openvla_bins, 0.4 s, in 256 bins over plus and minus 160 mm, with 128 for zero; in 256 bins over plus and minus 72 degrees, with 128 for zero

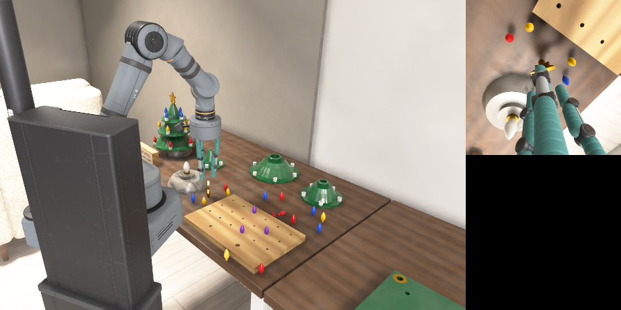R -91 61 1247, -2 91 42, 48 37 -80, 34. Base. Camera 664, 1 -91 -41

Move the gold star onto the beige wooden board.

130 133 128 127 123 125 68 128 128 128
